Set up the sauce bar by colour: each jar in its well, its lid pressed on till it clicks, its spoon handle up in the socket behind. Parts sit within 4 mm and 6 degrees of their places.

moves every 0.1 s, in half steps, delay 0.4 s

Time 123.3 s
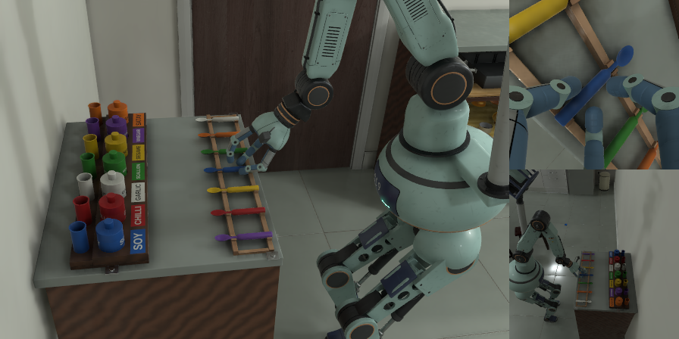C535 R498688522435575490449467580027t500478647i519511647m481511647e558556529

Rm497499500
Rt500504500i496498500m503496500
hold
Ri496498500
Rt500504500i500500499m503496500
Rt500504500i500499499m503497500
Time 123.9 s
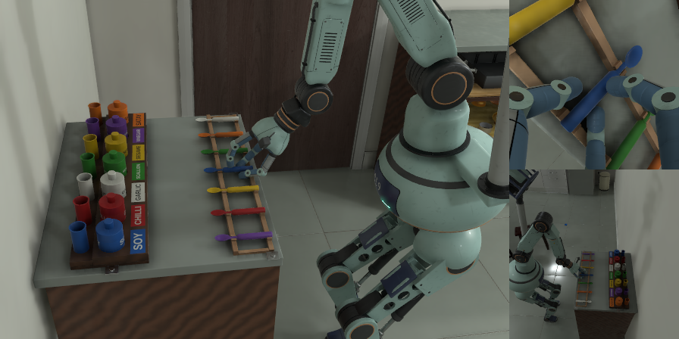C535 R498690521435575490449467580023t500481646i518510647m484511646e556557528

Rm504497500
Rt500504500m499500500
Rt500501499i496498499m503497498
R498502500t500504498i492495497m507495496
Rt500506496i489493495m510493494
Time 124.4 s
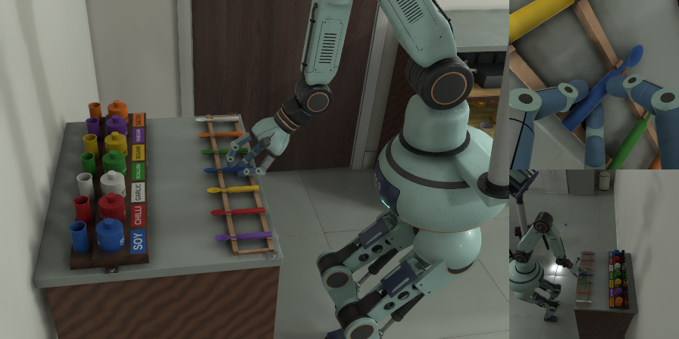C535 R498690522435575490450467580018t500486646i519511647m488508647e556558529

Rt500507496i489493495m510493494
hold
Ri489494495
hold
hold
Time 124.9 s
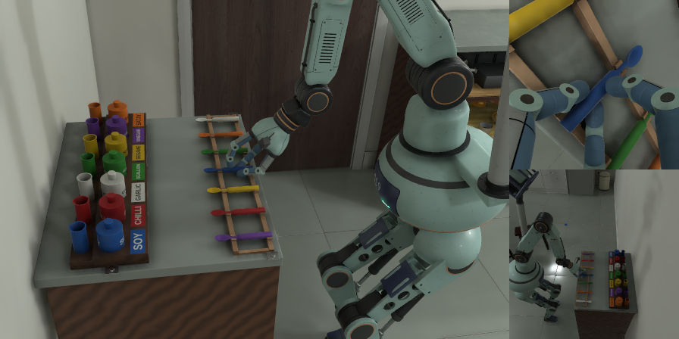C535 R498690522434575490450467580016t500486646i518510646m489507646e556558529

R500492498
R496480496502498498500
R484464488508490500500
R466450478514480500500t500505498i499499500m506495497
R442446461524464502500t500505498m507495496
R425446447532452504500i502501501m505494497
R417450437534448504500i500501500
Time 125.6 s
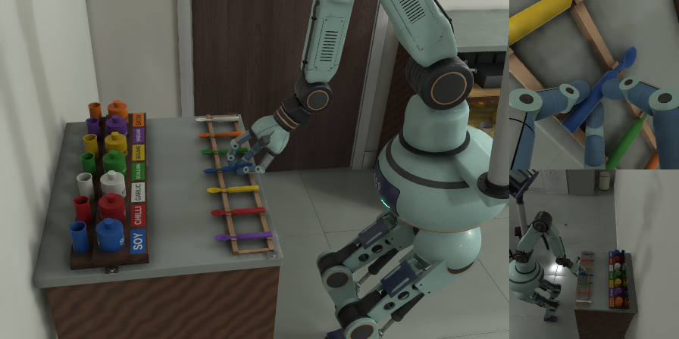C535 R497687521435575490448466578011t500487645i512507644m489507646e560554529

R417456435536446504500i500501500m505493497
R419462433536444506500m504493497
R421462431536444508500m504492496
R423464429538444510500m505492496
R425464429538444510500i501500501
